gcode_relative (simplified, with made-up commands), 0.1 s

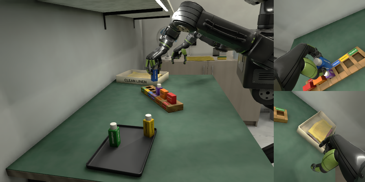R 442 -287 148, 1 0 -100, 100 1 1, 41, tips 15 8 124, 15 85 125, 6 44 75, -10 40 66, -21 39 59. L 520 60 155, -1 1 -100, -80 -60 0, 25, tips 17 -23 125, 24 -64 125, 6 -63 125, -10 -43 56, -22 -42 51. Base. Camera 237 1017 382, 36 -88 -32, -93 -36 -5

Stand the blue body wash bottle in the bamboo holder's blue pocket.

T1 G91 G1 X0.0 Y0.0 Z0.0 A0.0 B0.0 C0.0 S41.0
T2 G91 G1 X0.4 Y-3.7 Z-13.8 A0.0 B0.0 C0.0 S10.9
